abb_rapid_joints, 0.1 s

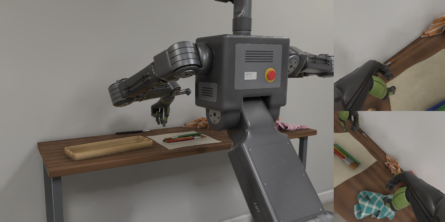R joints 28 85 -39 134 53 -57 46, 386 -300 129, 0 0 -100, 99 17 0, 25, tips 15 27 124, 24 66 126, 7 67 125, -10 40 66, -21 39 60. L joints 64 25 -80 100 25 -81 77, 537 49 76, 10 1 -100, -99 -3 -10, 24, tips 14 -27 124, 24 -66 125, 6 -66 126, -10 -40 66, -21 -39 60. Torso joints 404. Base. Camera -835 729 376, 88 -45 -16, -46 -89 0
T_ROB_R: MoveAbsJ [28.0,84.9,-39.4,134.2,53.1,-57.0,46.4], vmax, fine, tool0;
T_ROB_R: g_MoveTo 24.7;
T_ROB_R: Set_thumb [14.7,26.9,124.4];
T_ROB_R: Set_index [23.8,66.5,125.6];
T_ROB_R: Set_middle [6.6,66.8,125.0];
T_ROB_R: Set_ring [-9.9,40.5,66.1];
T_ROB_R: Set_little [-21.1,38.6,59.8];
T_ROB_L: MoveAbsJ [63.9,25.1,-80.1,100.4,25.2,-81.3,76.6], vmax, fine, tool0;
T_ROB_L: g_MoveTo 23.9;
T_ROB_L: Set_thumb [14.5,-27.3,124.5];
T_ROB_L: Set_index [23.8,-65.9,125.1];
T_ROB_L: Set_middle [5.8,-66.4,125.6];
T_ROB_L: Set_ring [-9.8,-40.1,66.0];
T_ROB_L: Set_little [-21.4,-39.3,59.5];
Set_torso [404.5];
Set_base [0.0,0.0,0.0];

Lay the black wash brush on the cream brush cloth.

T_ROB_R: g_MoveTo 24.8;
T_ROB_R: Set_thumb [14.7,26.8,124.4];
T_ROB_R: Set_index [23.7,66.4,125.6];
T_ROB_R: Set_middle [6.6,67.5,125.0];
T_ROB_R: Set_ring [-9.9,40.9,66.3];
T_ROB_R: Set_little [-20.9,38.6,59.8];
T_ROB_L: MoveAbsJ [64.6,27.9,-79.5,97.0,25.0,-74.8,73.2], vmax, fine, tool0;
T_ROB_L: Set_thumb [14.6,-27.2,124.5];
T_ROB_L: Set_index [23.8,-66.5,125.9];
T_ROB_L: Set_middle [5.8,-66.5,125.5];
T_ROB_L: Set_ring [-9.8,-40.1,65.8];
T_ROB_L: Set_little [-21.2,-39.3,59.7];
